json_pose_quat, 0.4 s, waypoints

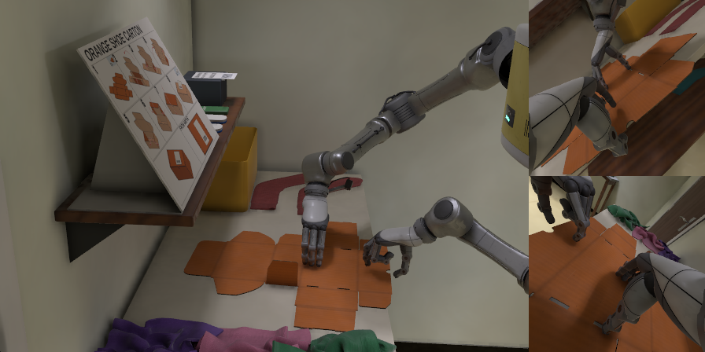R 536 -180 17, 3 2 -100, 14 99 3, 96, tips 10 -4 134, 25 109 135, 6 107 136, -11 109 131. L 376 -93 17, 21 -7 -97, -93 30 -22, 39, tips 13 -13 128, 16 -89 129, 7 -47 80, -10 -44 71. Base. Camera 673 1338 803, 0 -94 -35, -100 -1 1
{"right": {"position": [0.536, -0.180, 0.017], "rotation": [0.013, 0.071, 0.997, 0.012], "gripper": 0.096, "thumb": [0.010, -0.004, 0.134], "index": [0.025, 0.109, 0.135], "middle": [0.006, 0.107, 0.136], "ring": [-0.011, 0.109, 0.131]}, "left": {"position": [0.376, -0.093, 0.017], "rotation": [0.068, -0.584, 0.804, -0.090], "gripper": 0.039, "thumb": [0.013, -0.013, 0.128], "index": [0.016, -0.089, 0.129], "middle": [0.007, -0.047, 0.080], "ring": [-0.010, -0.044, 0.071]}, "base": [0.000, 0.000, 0.000]}

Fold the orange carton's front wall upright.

{"right": {"position": [0.532, -0.184, 0.000], "rotation": [-0.002, 0.071, 0.997, -0.005], "gripper": 0.104, "thumb": [0.009, -0.013, 0.132], "index": [0.025, 0.109, 0.136], "middle": [0.009, 0.114, 0.137], "ring": [-0.011, 0.110, 0.131]}, "left": {"position": [0.389, -0.095, 0.017], "rotation": [0.066, -0.583, 0.804, -0.090], "ring": [-0.010, -0.043, 0.071]}}
